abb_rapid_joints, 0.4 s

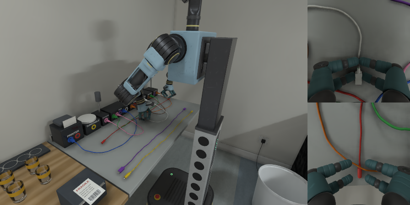R joints 65 76 -111 94 83 -44 25, 358 -415 21, 0 7 -100, 100 -6 0, 24, tips 19 -20 110, 19 20 109, -19 20 109, -19 -20 109. L joints 39 15 -81 80 61 -80 -12, 309 3 1, -32 -8 -94, -26 97 0, 0, tips 19 7 108, 19 -7 108, -19 -13 109, -19 13 109. Torso joints 800. Base. Camera -232 823 566, 47 -79 -40, -85 -52 2
T_ROB_R: MoveAbsJ [65.0,75.5,-111.3,94.1,82.6,-43.6,24.6], vmax, fine, tool0;
T_ROB_R: g_MoveTo 23.7;
T_ROB_R: Set_thumb [18.6,-20.1,109.6];
T_ROB_R: Set_index [18.6,19.7,109.0];
T_ROB_R: Set_middle [-18.6,20.4,109.1];
T_ROB_R: Set_ring [-18.6,-20.2,109.2];
T_ROB_L: MoveAbsJ [39.0,15.2,-81.0,80.0,61.3,-80.2,-12.3], vmax, fine, tool0;
T_ROB_L: g_MoveTo 0.0;
T_ROB_L: Set_thumb [18.6,7.2,108.1];
T_ROB_L: Set_index [18.6,-7.0,108.1];
T_ROB_L: Set_middle [-18.6,-13.3,108.9];
T_ROB_L: Set_ring [-18.6,12.7,109.0];
Set_torso [800.1];
Set_base [0.0,0.0,0.0];

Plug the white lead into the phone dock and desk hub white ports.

T_ROB_R: MoveAbsJ [65.0,75.5,-111.3,94.0,82.7,-43.5,24.5], vmax, fine, tool0;
T_ROB_R: g_MoveTo 23.9;
T_ROB_R: Set_thumb [18.6,-20.9,109.3];
T_ROB_R: Set_middle [-18.6,20.2,109.0];
T_ROB_R: Set_ring [-18.6,-20.3,109.0];
T_ROB_L: MoveAbsJ [44.6,15.0,-80.7,84.2,61.5,-86.1,-11.9], vmax, fine, tool0;
T_ROB_L: Set_thumb [18.6,4.1,106.9];
T_ROB_L: Set_index [18.6,-3.0,105.6];
T_ROB_L: Set_middle [-18.6,-7.0,105.8];
T_ROB_L: Set_ring [-18.6,6.5,105.9];
Set_base [0.2,0.0,0.0];
